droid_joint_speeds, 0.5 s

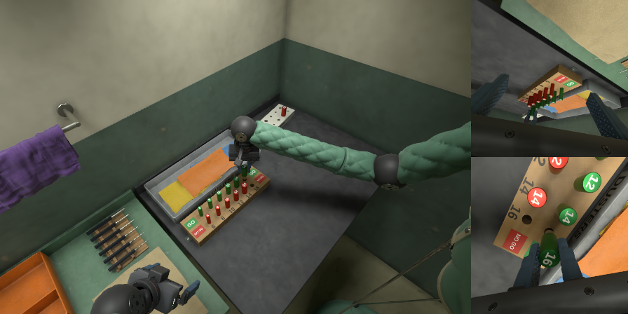R joints 24 8 -32 90 20 -105 78, 742 -36 99, 0 1 -100, 71 71 0, 24. L joints 50 80 -86 117 92 -32 -42, 568 395 186, 23 -53 -82, 92 40 0, 110. Torso joints 938. Base. Camera 291 411 854, 51 -45 -73, -70 -71 -4

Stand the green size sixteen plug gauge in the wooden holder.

[-0.01, 0.00, 0.00, -0.01, 0.00, 0.02, 0.00, 0.83, 0.00, 0.00, 0.00, 0.00, 0.00, 0.00, 0.00, 0.00, 0.000, 0.000, 0.000, 0.000]
